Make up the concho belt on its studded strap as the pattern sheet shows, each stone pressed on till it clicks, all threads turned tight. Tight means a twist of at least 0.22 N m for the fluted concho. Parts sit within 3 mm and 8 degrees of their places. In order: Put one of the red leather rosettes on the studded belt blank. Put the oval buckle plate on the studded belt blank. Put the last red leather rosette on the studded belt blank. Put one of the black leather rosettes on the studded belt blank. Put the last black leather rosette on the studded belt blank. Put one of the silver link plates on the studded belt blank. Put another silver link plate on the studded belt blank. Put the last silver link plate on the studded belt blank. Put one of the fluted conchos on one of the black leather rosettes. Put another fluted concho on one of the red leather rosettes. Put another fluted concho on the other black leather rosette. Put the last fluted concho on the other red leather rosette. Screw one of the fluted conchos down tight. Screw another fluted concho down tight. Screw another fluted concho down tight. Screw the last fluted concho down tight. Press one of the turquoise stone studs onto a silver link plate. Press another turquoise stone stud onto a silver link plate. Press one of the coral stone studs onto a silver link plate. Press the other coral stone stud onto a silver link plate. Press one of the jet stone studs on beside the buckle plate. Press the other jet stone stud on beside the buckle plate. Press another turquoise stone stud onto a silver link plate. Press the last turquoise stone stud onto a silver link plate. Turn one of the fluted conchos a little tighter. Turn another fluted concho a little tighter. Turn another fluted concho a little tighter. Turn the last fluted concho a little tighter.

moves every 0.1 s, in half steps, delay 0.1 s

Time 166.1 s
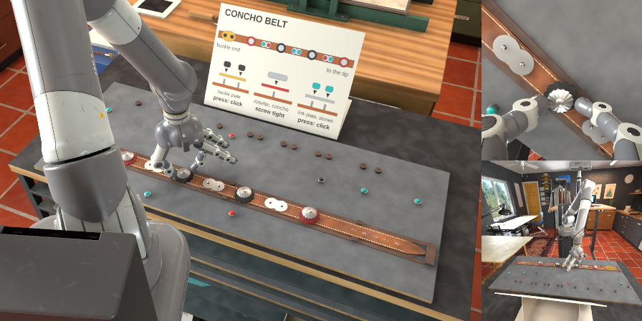C547 R466731461500600501589500546034t500470675i530624657m500527678r470625657e431580418

R499498502498386499500
R497500501499386502500
R498500499499386502500
R500500500500386500500e539492495
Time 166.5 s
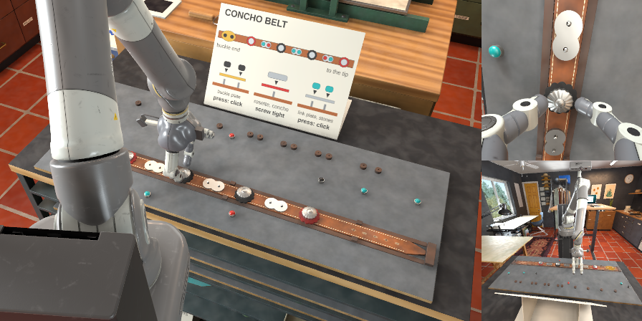C547 R465731461500600500521500598034t500470675i530624657m500527678r470625657e442577417

R498500499500386500500
R497500498500386500500
R499500497500388500500
R501500498500388500500
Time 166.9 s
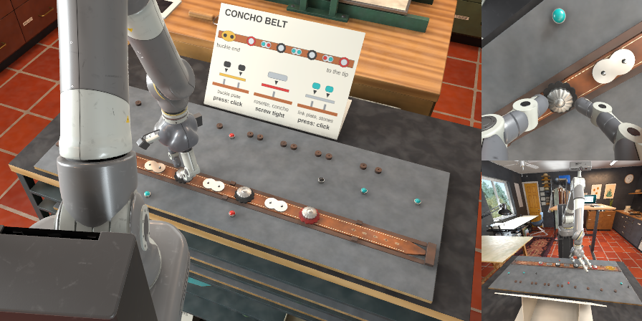C547 R465731461500600500437500578034t500470675i530624657m500527678r470625657e451575416

R498500499500386500500
R498502499500386500500
R501502498500386500500e535502497
R501500498500388500500
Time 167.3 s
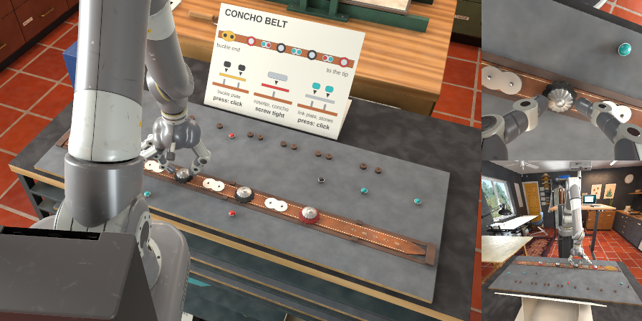C547 R465731460500600500400500501034t500470675i530624657m500527678r470624657e461575414

R499502497500386500500
R501504498500386500500
R503504499500402500500
R502502501500424500500
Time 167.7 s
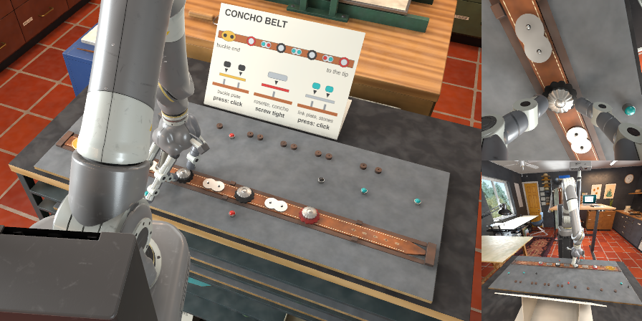C547 R465732460500600500435500424034t500470675i530624657m500527678r470624657e469575414

R500502500500452500500
R500500500500482500500
hold
R498500499
